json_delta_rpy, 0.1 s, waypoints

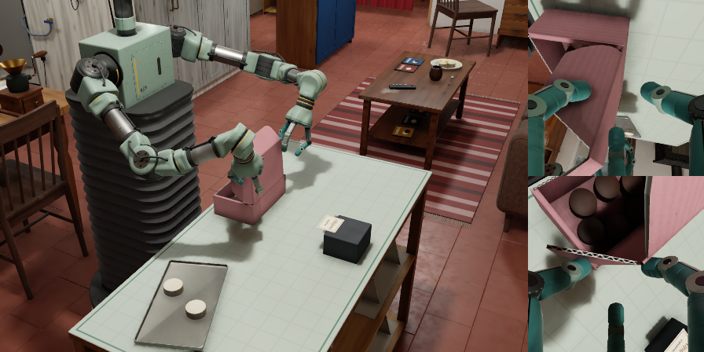R 567 -120 177, -13 50 -86, 91 40 9, 56, tips 0 -36 147, 32 18 147, -31 18 146. L 570 125 177, -14 -50 -85, 80 44 -39, 56, tips 0 36 147, 32 -18 147, -32 -18 146. Base. Camera 1350 -1463 1097, -42 76 -50, 88 48 -1

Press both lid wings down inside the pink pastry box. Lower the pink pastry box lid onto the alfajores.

{"right": {"position": {"x": -12.5, "y": 3.3, "z": -2.2}, "rotation": {"roll": -2.0, "pitch": 1.7, "yaw": -7.5}, "thumb": {"thumb_x": 0.0, "thumb_y": 0.4, "thumb_z": -0.2}, "index": {"index_x": -0.1, "index_y": 0.0, "index_z": 0.1}, "middle": {"middle_x": 0.0, "middle_y": 0.1, "middle_z": 0.0}}, "left": {"position": {"x": -12.6, "y": -2.7, "z": -1.9}, "rotation": {"roll": 2.4, "pitch": 1.5, "yaw": 7.8}, "thumb": {"thumb_x": 0.0, "thumb_y": 0.1, "thumb_z": 0.0}, "index": {"index_x": -0.2, "index_y": -0.6, "index_z": 0.0}, "middle": {"middle_x": 0.0, "middle_y": -0.1, "middle_z": 0.0}}}
